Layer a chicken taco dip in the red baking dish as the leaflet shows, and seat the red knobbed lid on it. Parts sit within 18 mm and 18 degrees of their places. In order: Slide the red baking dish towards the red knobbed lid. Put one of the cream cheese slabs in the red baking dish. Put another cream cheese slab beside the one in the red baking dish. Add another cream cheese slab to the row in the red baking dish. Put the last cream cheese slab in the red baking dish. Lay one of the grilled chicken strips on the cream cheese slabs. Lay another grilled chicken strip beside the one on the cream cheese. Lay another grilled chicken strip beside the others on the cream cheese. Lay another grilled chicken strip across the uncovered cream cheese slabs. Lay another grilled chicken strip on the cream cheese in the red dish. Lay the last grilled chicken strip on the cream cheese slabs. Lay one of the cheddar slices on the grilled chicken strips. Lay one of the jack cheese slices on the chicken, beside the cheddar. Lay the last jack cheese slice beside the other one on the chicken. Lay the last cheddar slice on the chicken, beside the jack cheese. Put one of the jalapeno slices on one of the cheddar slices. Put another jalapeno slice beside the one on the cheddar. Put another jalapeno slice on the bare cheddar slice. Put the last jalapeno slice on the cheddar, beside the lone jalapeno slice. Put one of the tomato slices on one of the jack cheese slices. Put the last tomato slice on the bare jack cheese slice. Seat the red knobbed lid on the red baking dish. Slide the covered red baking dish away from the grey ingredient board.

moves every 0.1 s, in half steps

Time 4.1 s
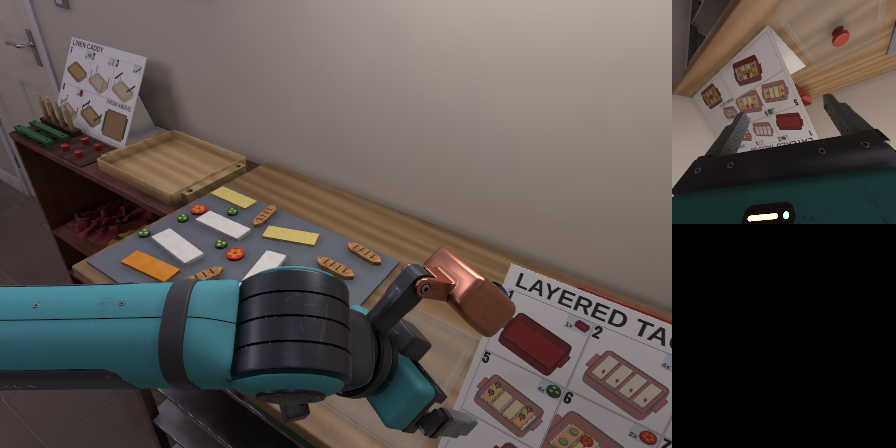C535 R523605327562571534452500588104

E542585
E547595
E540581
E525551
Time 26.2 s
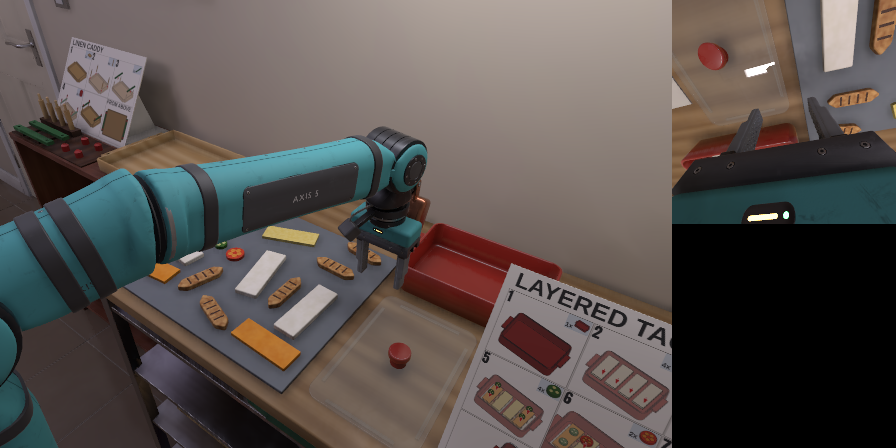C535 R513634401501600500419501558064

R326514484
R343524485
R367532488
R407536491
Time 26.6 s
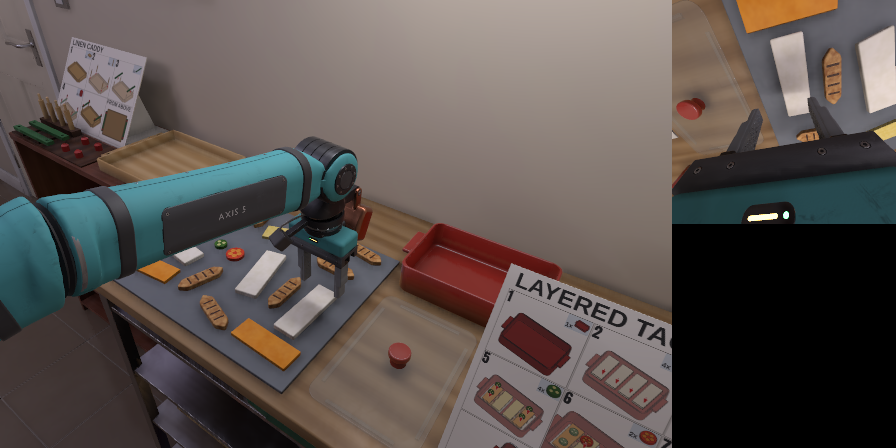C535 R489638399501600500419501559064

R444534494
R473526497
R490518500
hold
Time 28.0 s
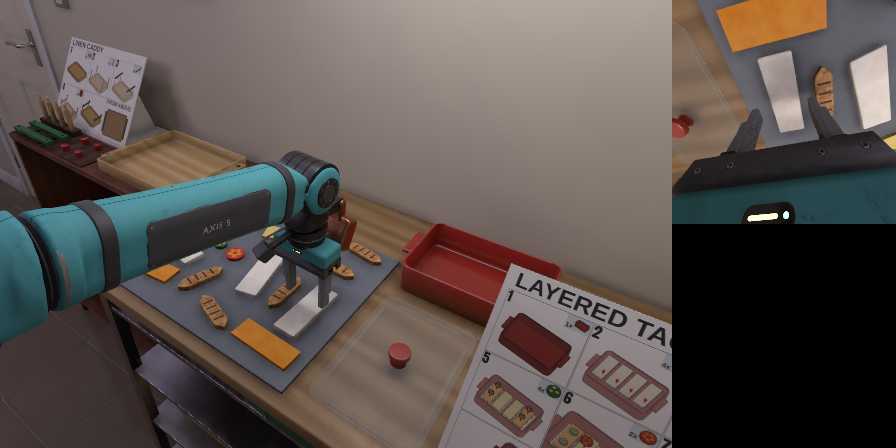C535 R484643399500600500419500559064

hold
R498514501
R498532501
R498548501
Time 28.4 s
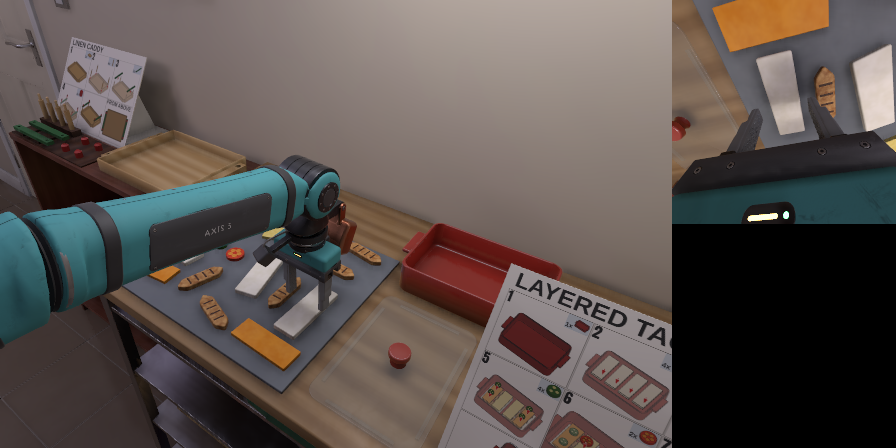C535 R484646399500600500419500559064

R498554501
R499546498
R499532498
R499516498
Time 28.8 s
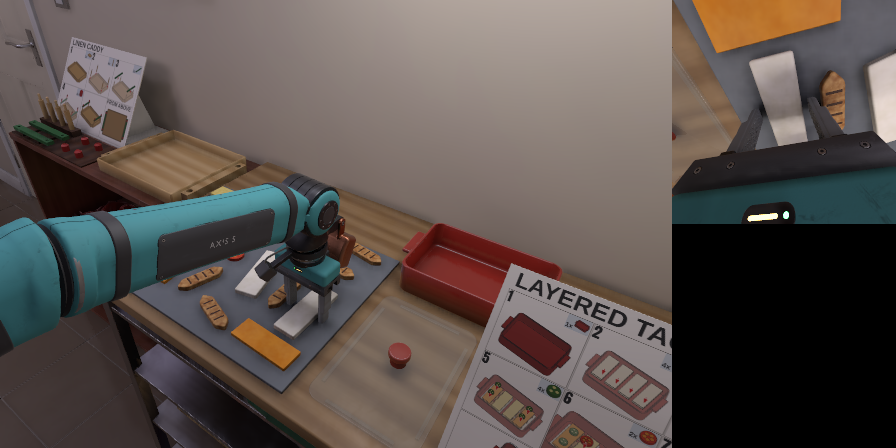C535 R484653399500600500419500559064

R499506498500502500479
hold
hold
R499498498
R499494498
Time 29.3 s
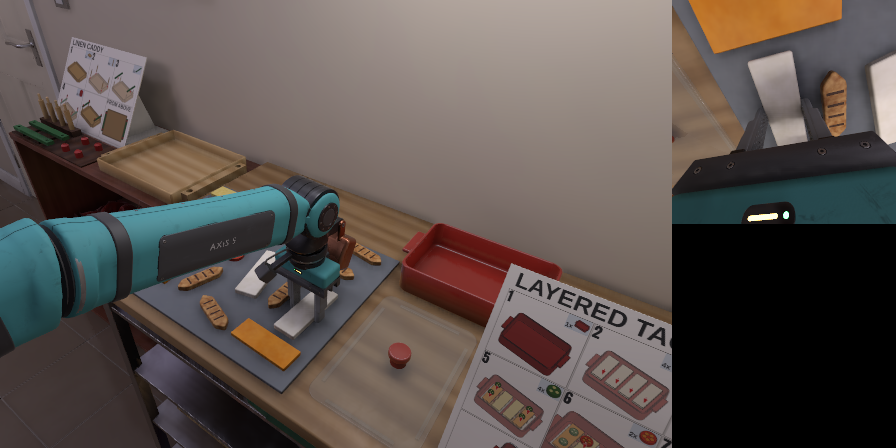C535 R484653399500600500420500560047

R499476498
R500454500
R507420500
R521394502
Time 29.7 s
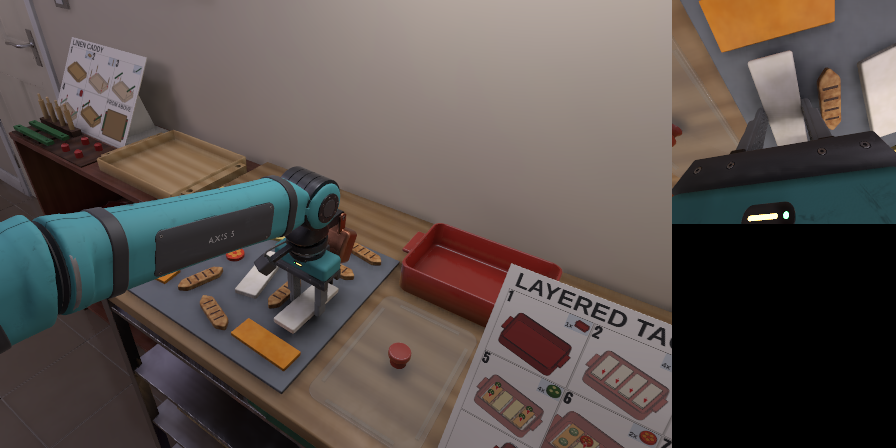C535 R485648399500600500420500560047

R556392508500498500500
R593406515
R631434523
R653458527499498498500
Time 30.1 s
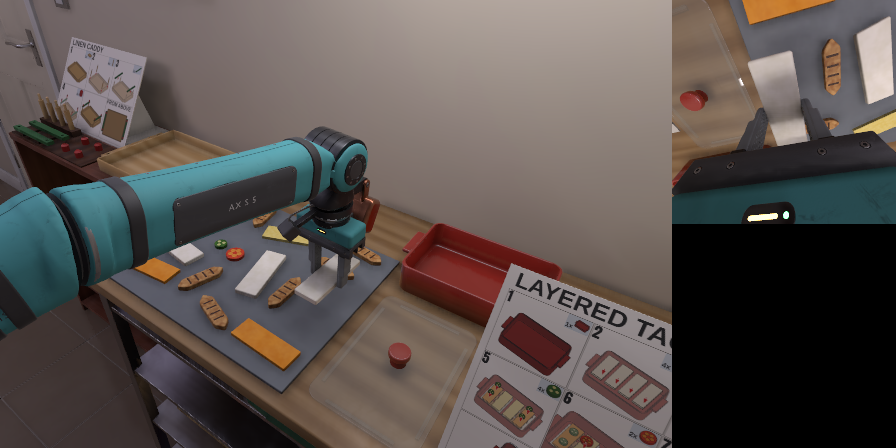C535 R497632401500600500419499559047

R665478526
R669490526
R669496526500498500500
R670498528
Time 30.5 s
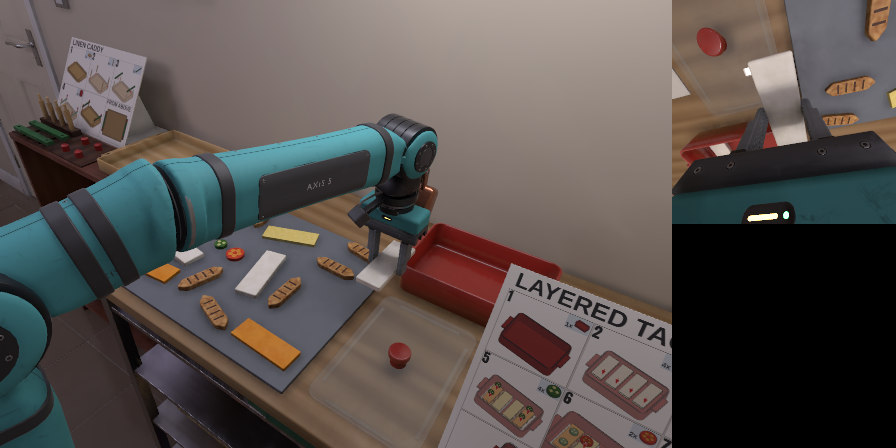C535 R523630406499600500419500558047

R670500528502496499500
R671500526500496497500
R670502527
R666504526
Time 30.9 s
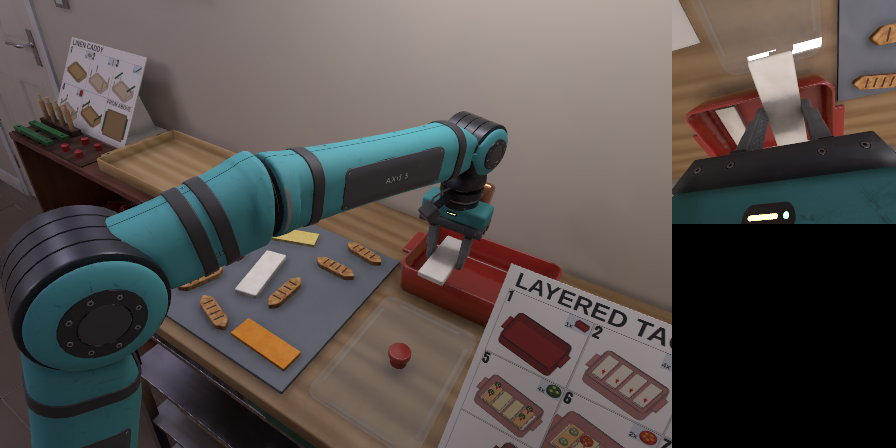C535 R551630411499600500418499557047

R651512525
R626520521
R587524513
R552524508
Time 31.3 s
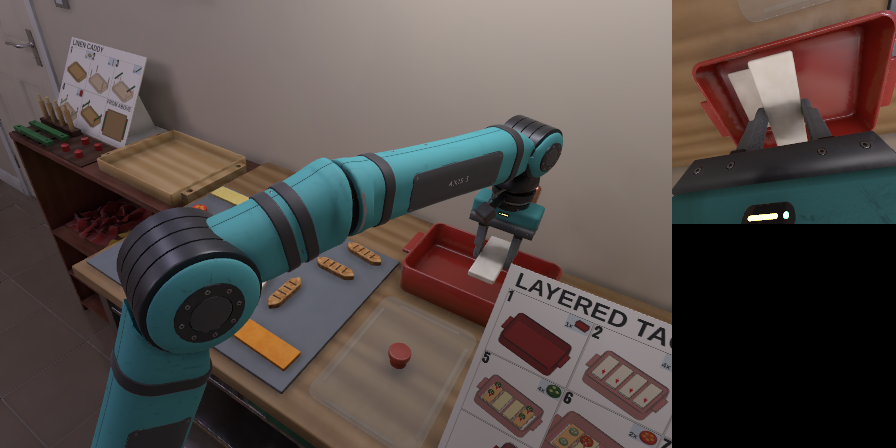C535 R573633414500600500417500557047

R524518503
R508512502
hold
hold
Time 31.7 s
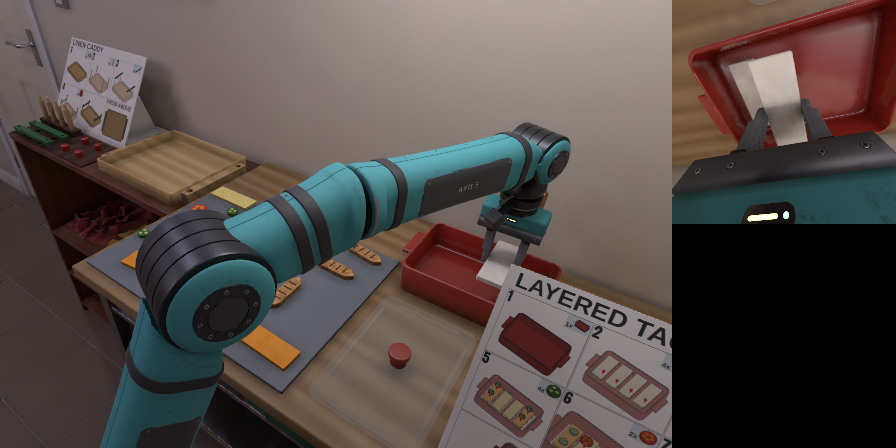C535 R576636415500600500417500556047

R499500498
hold
hold
hold
R496516501
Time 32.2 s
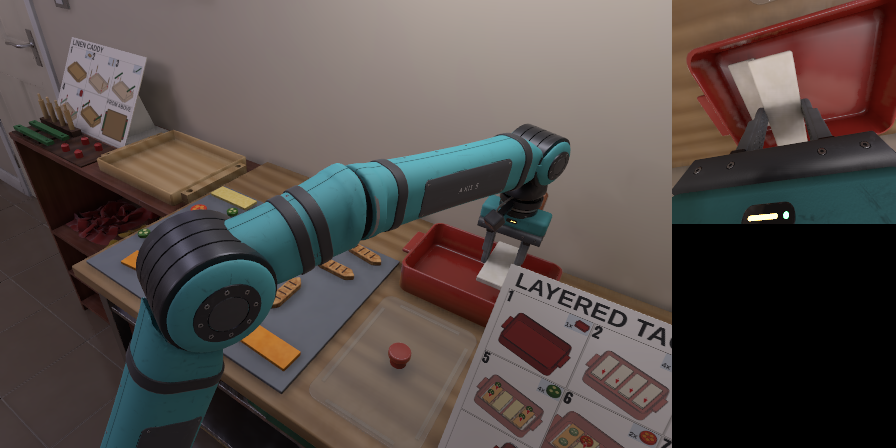C535 R576636415500600500417500556047

R494538502
R495564503
R497578502
R497574499
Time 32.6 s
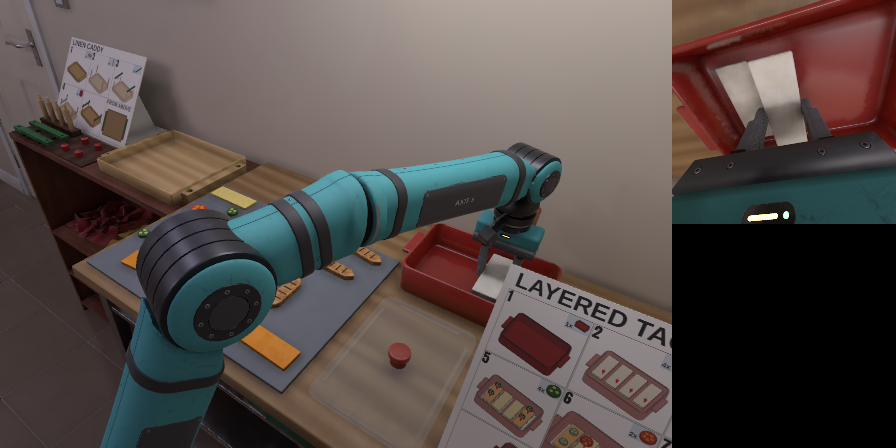C535 R576646415500600500417500556047

R499560498
R501538497
R501524497
R501512497
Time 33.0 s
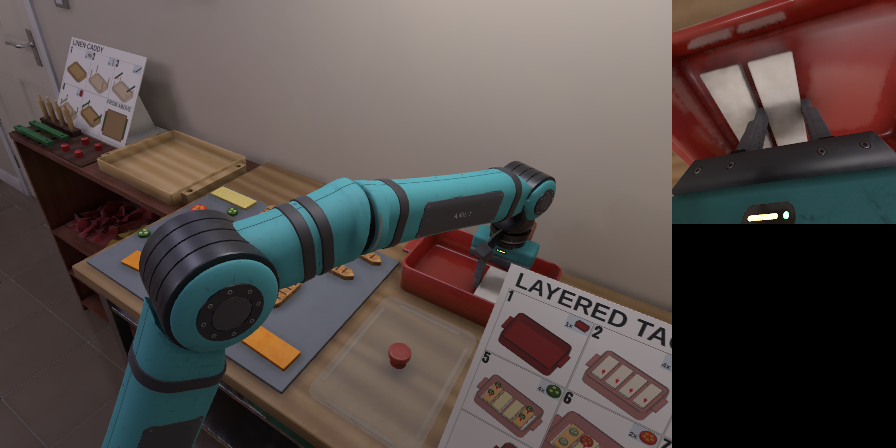C535 R576653415500600500417500556047

hold
hold
hold
R499498498500500500510
R499498498500500500505
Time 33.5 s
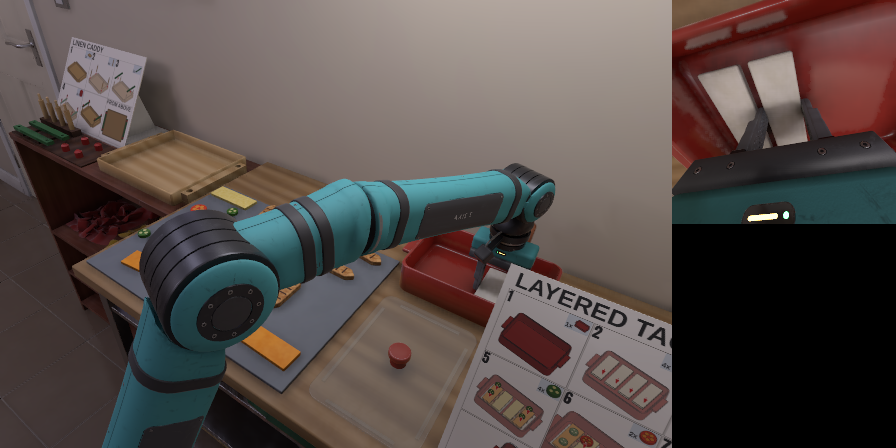C535 R576654415500600500417500556055

hold
hold
R497492499
R497476499
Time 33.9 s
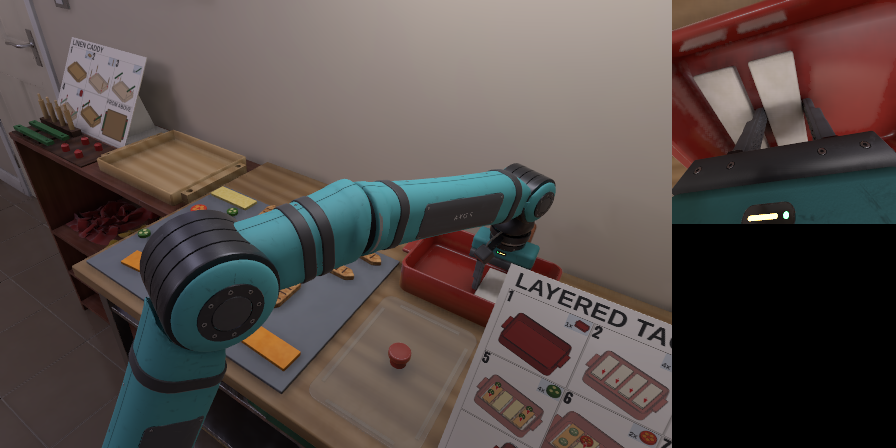C535 R576654415500600500417500556052

R497450499
R499416498
R494390499
R467388501500498500500
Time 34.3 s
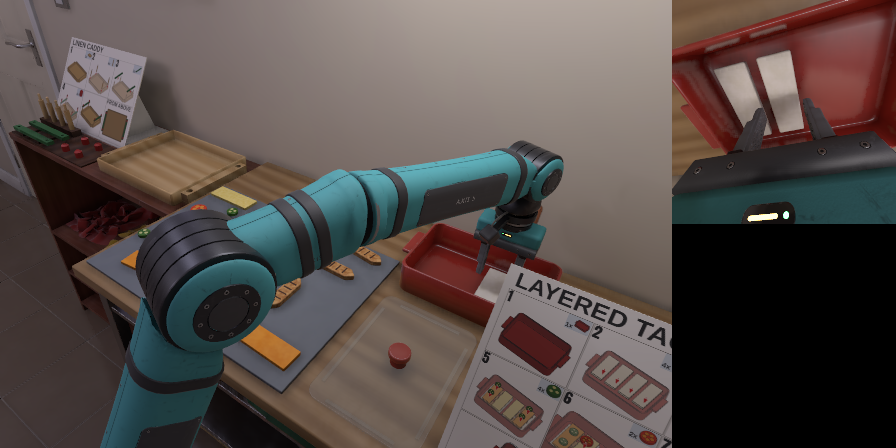C535 R576641415500600500417500556052

R433406505
R387436509500496500500
R355464511500494500512
R335484512500490500500
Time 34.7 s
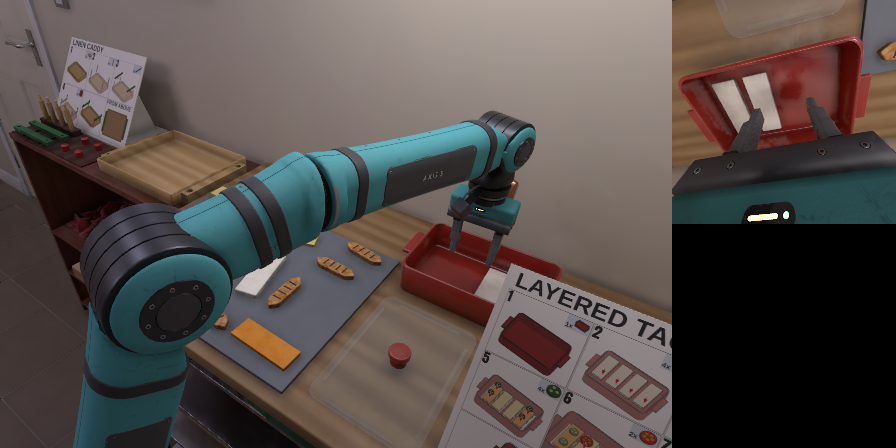C535 R558631417500600500416500554064

R327496513500488500500
R325504512500488500500
R325506513501488502500
R324506513501488502500
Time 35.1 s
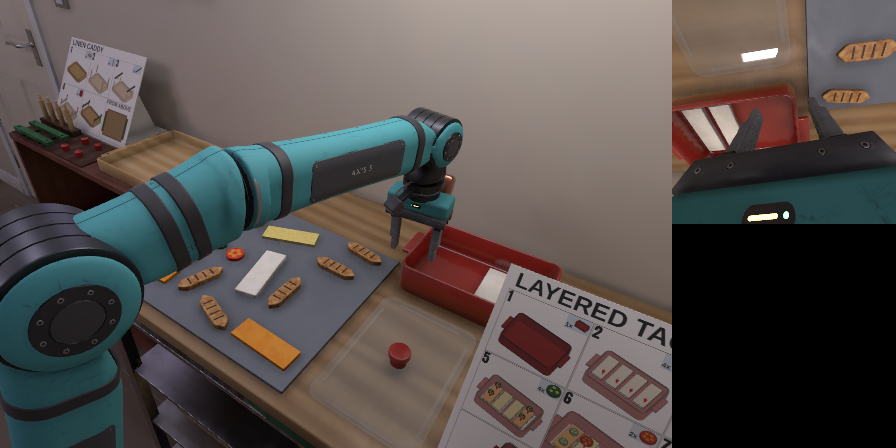C535 R531632419501600500413501549064

R325506512501488502500
R324506511501488502500
R323506511501488502500
R325506512501488502500
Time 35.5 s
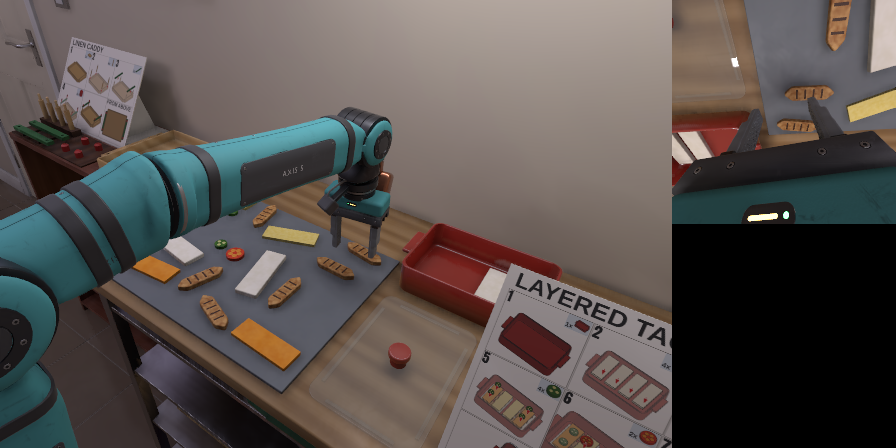C535 R502633421501600500409501542064

R324506511501488502500
R325510512501490502500
R328514512501490502500
R346524510
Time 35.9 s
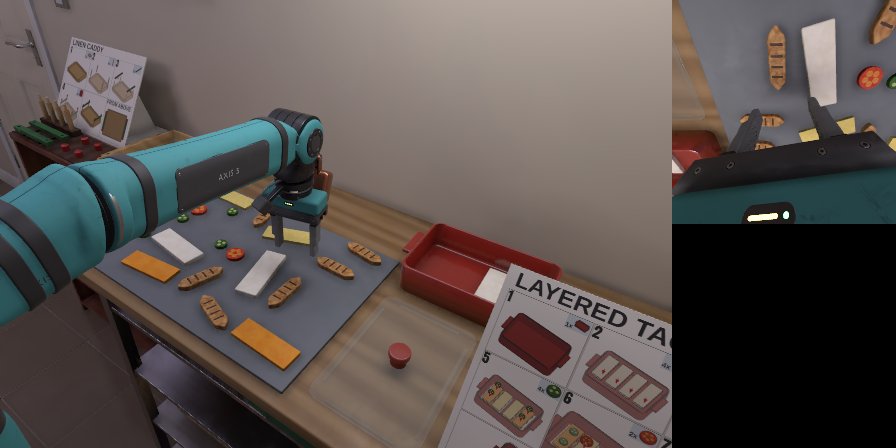C535 R475635423501600500407501537064

R370530509
R410534505
R446532504
R475524501
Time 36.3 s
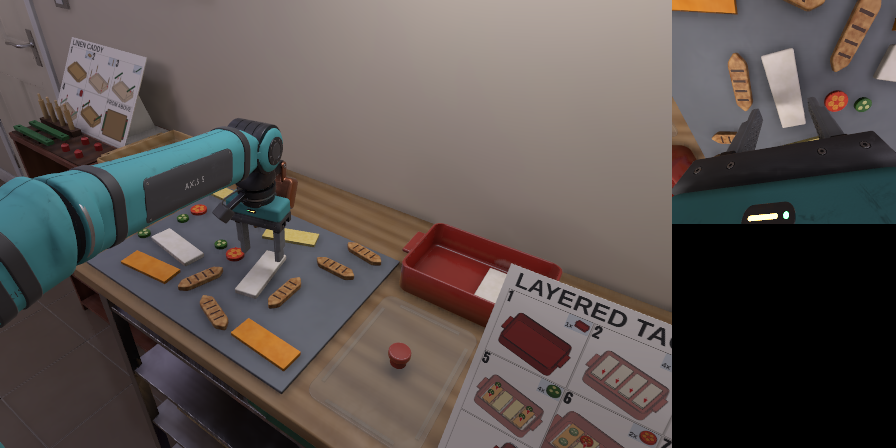C535 R460641424501600500407500536064

R489518500
hold
hold
hold
hold
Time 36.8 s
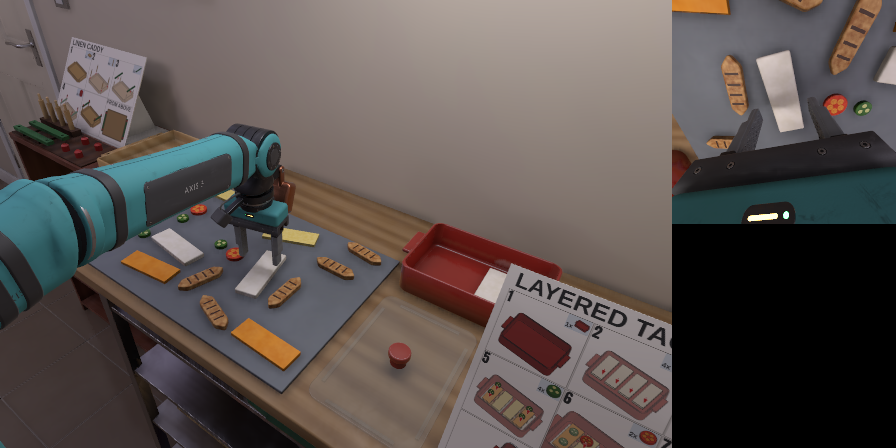C535 R459642425500600500407500536064

R500514500
R500532500
R500550500
R499556498
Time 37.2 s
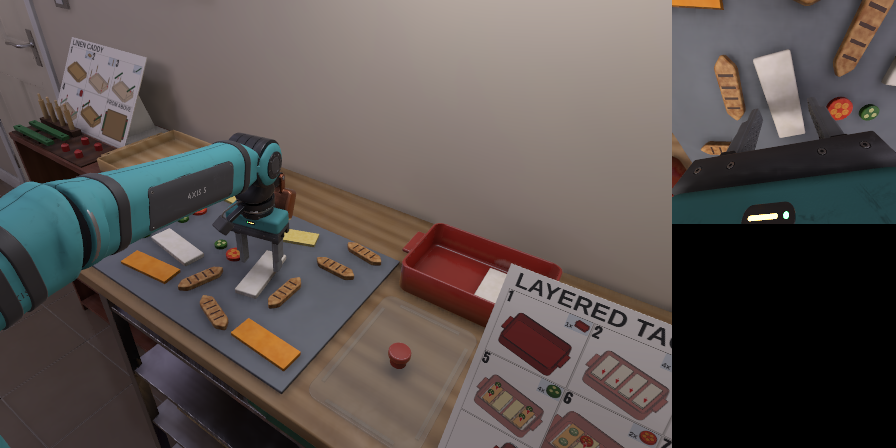C535 R460648425500600500407500536064

R499546498
R499530496
R499514498
R499504498500498500480
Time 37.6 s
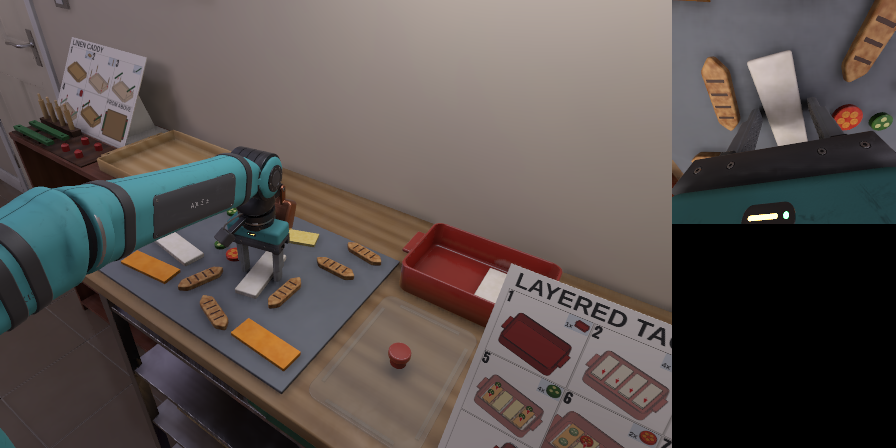C535 R460653425500600500407500536062

hold
hold
R499498498500500500500
R499496498
R499478496
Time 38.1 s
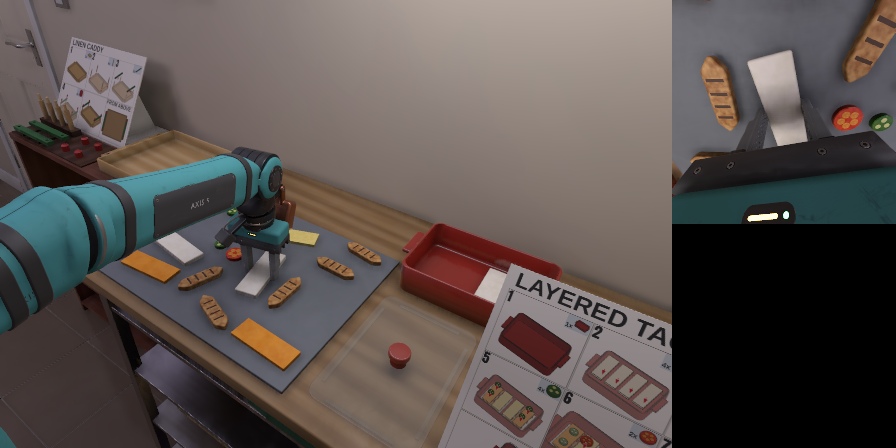C535 R460653425500600500407500536047

R501456497
R507420497
R520396497
R554392497500504500500
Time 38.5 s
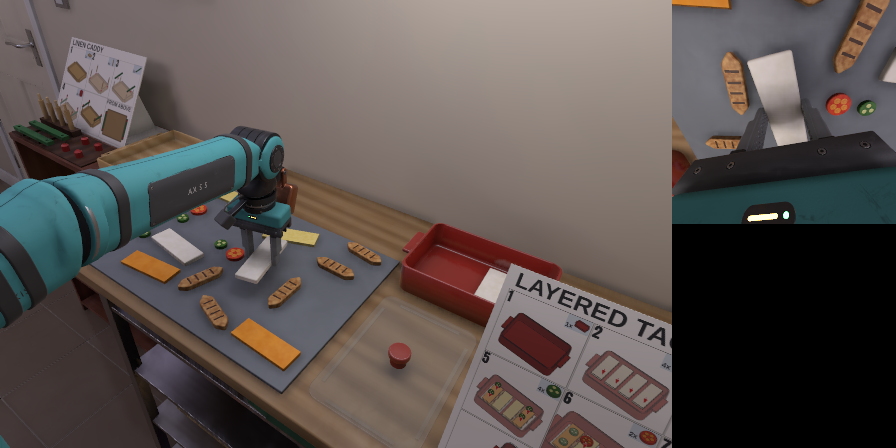C535 R461641425500600500407500535047

R590404496500506500500
R627432496500508500500
R651456496499510498500
R664478495499512498500
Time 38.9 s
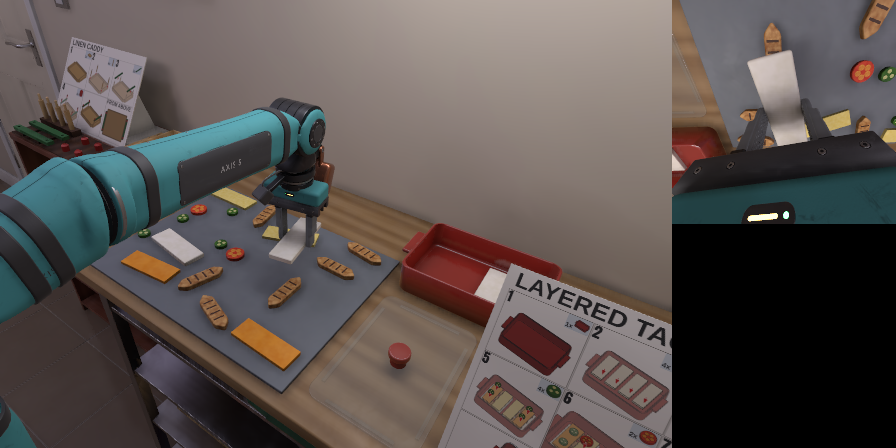C535 R478631425499600501408499539047

R670490495499512498500
R670496494499512498500
R671498493499512498500
R670498493499512498500
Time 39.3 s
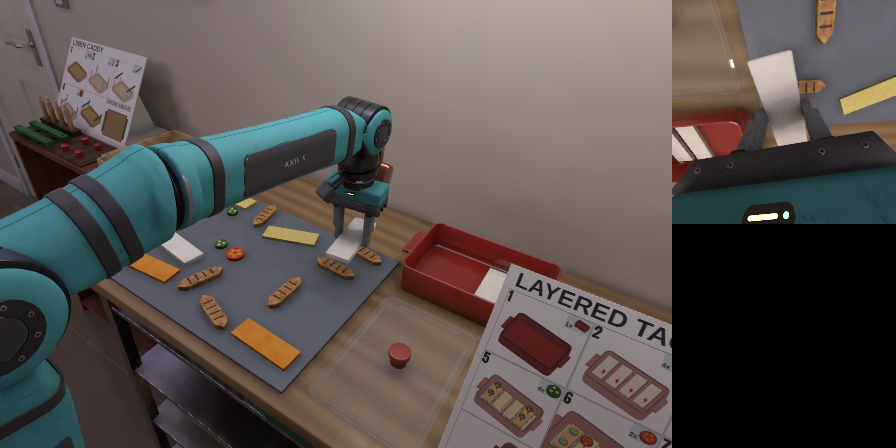C535 R505630424499600500411499545047

R670500495499514498500
R671500493499514498500
R671500495499514498500
R671502495499512498500
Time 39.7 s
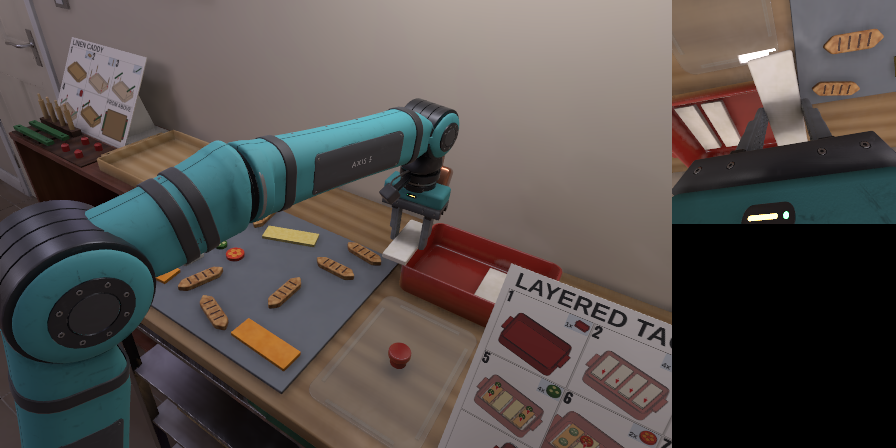C535 R536630424499600500415499553047

R668506496501510497500
R649514496
R624520496
R584524497499502498500
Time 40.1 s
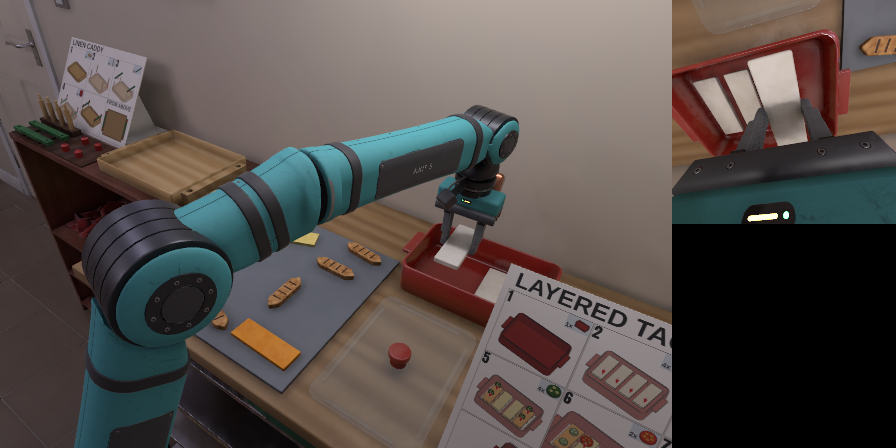C535 R559632423500600500417500556047

R551524497
R523520499
R507512500
R500506500
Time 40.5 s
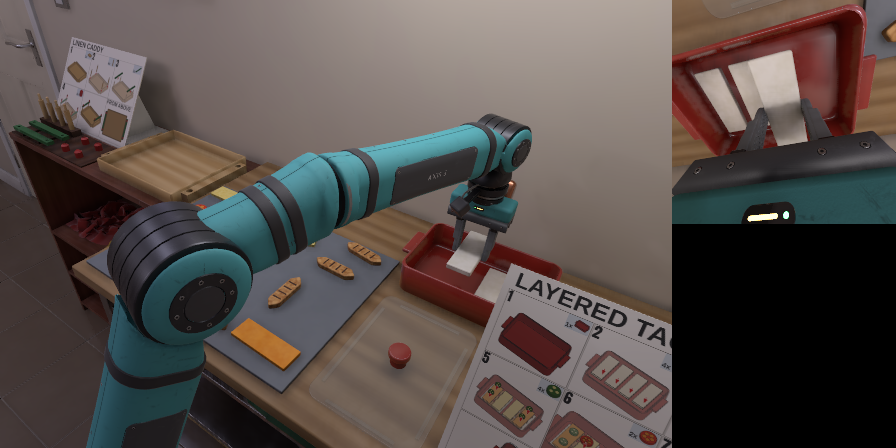C535 R564635423500600500417500556047

hold
R499500498
hold
hold
R498518501
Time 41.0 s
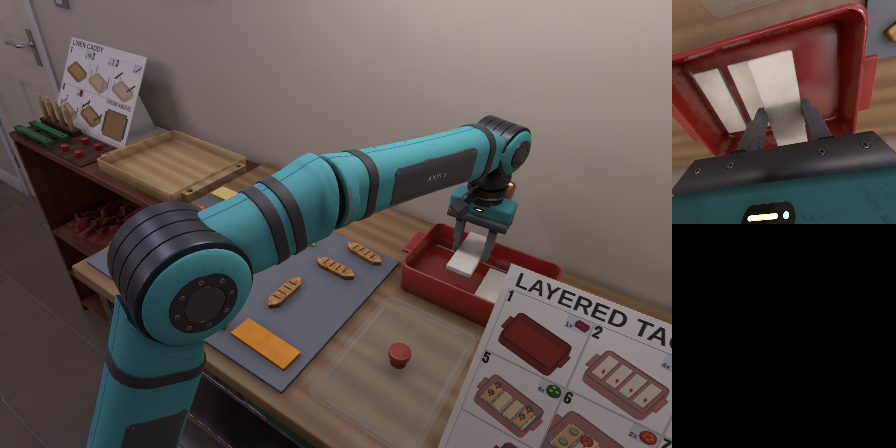C535 R564636423500600500417500556047

R497538502
R497564502
R497576502
R497574499
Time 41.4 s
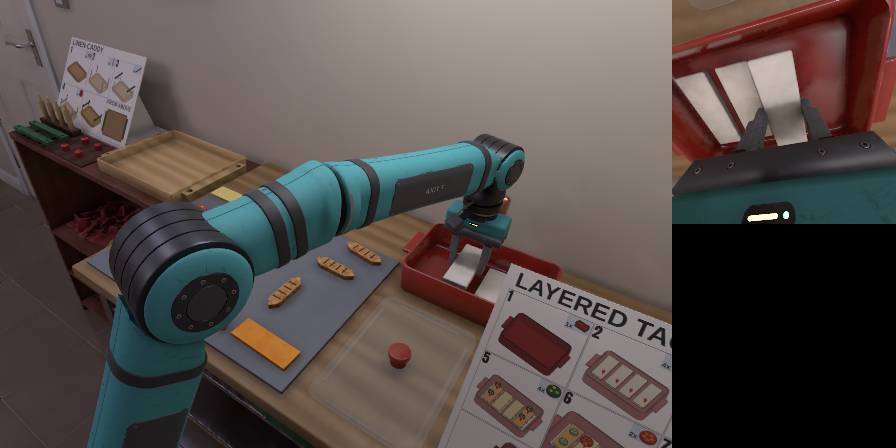C535 R564646424500600499417500556047

R499560498
R501540497
R502524496
R501512497
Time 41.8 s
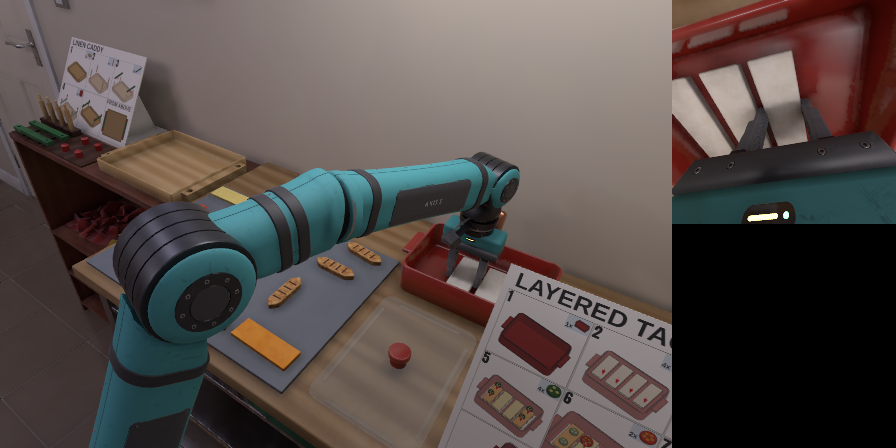C535 R564654424500600500417500556047

hold
hold
hold
R499498498500500500510
R499498498500500500505
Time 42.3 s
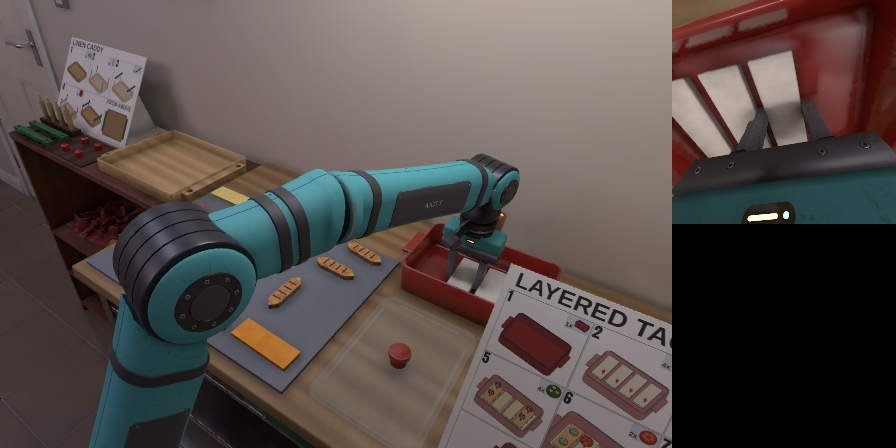C535 R564654423500600500417500556048

hold
hold
R499486498
R499466498
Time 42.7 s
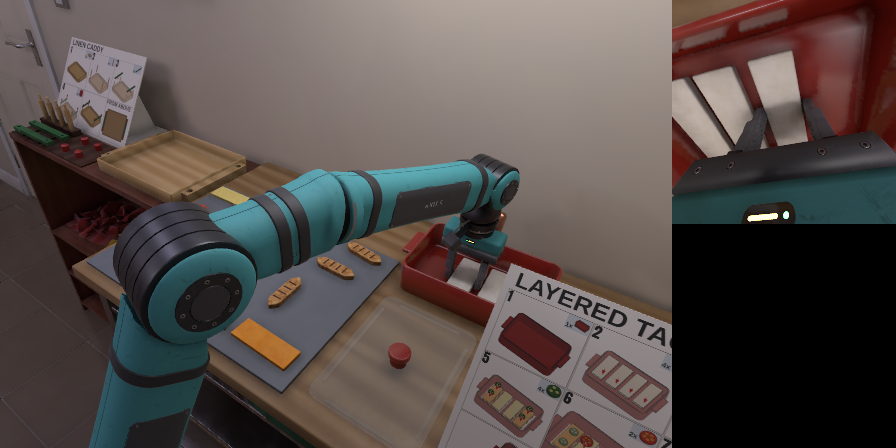C535 R564654423500600500417500556052

R499434498
R499402498
R484388501
R456396506500498500500
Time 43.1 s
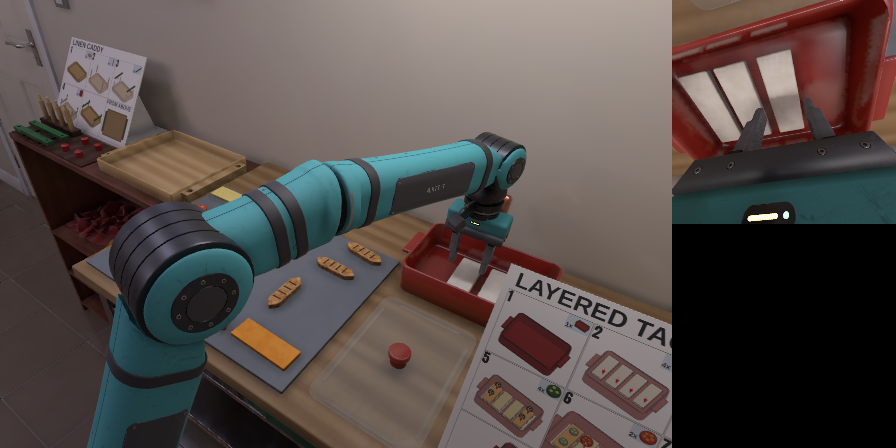C535 R564641423500600500417500556052

R416420511500492500500
R376448516500482500500
R349470518500472500512
R334488521501460502500
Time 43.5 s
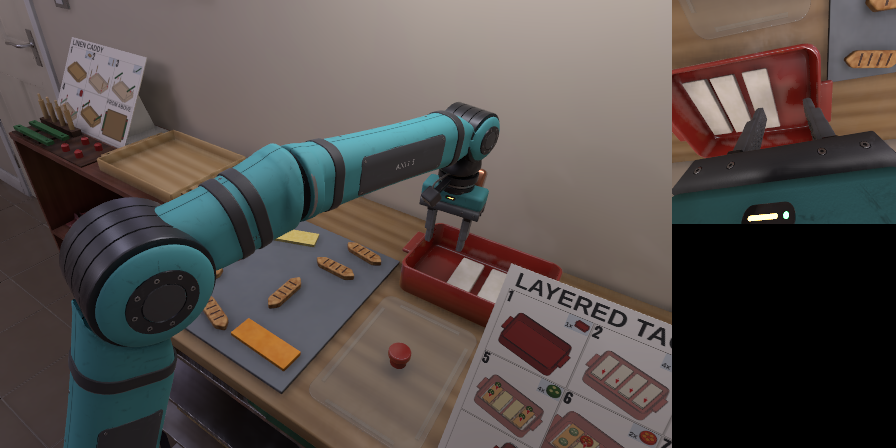C535 R547631426501600500413501549055

R330498521501452502500
R330504522501448502500
R330504523500446500500
R329504523500444500500
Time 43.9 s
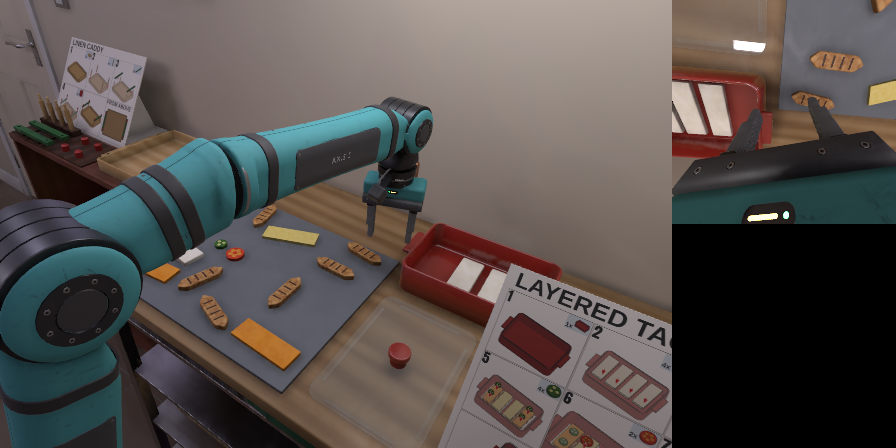C535 R520631430501600500403501524064

R328504522500444502500
R327504520500444502500
R329504520500444502500
R328504521502444502500
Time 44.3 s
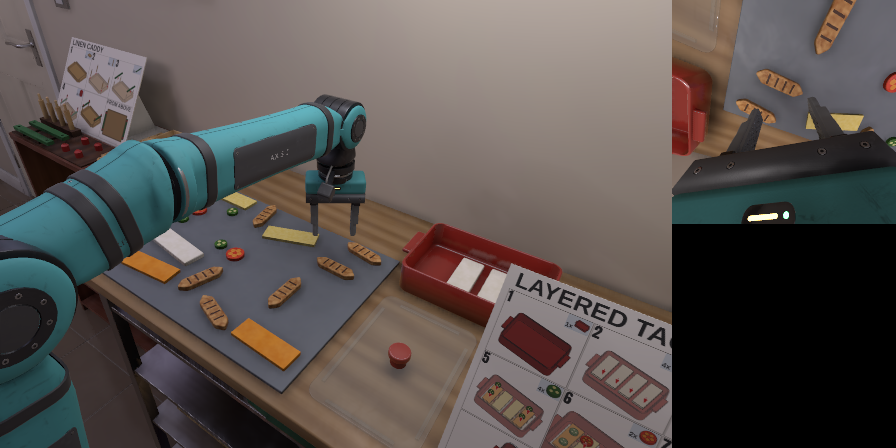C535 R493632434501600499400501493064

R328504522502444502500
R329504523502444502500
R329504522500442502500
R328504521499442502500
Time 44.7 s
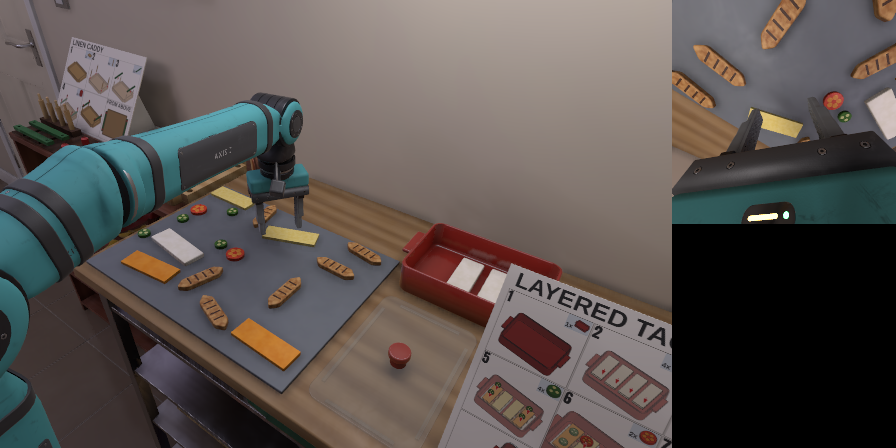C535 R465633438501600500407501462064

R327504522499444502500
R327504522501446503500
R329506523501452503500
R329510523500458503500
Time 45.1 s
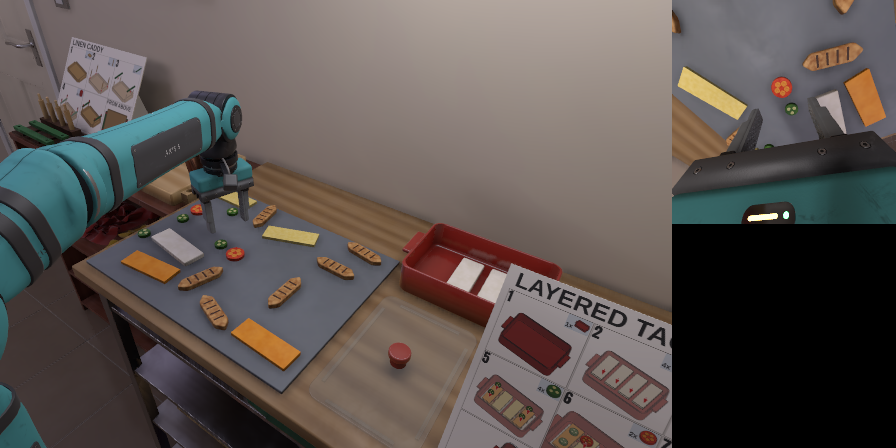C535 R438634441501600500423501436064

R340520521500468503500
R361528518501480501500
R394534512501490501500
R433534507
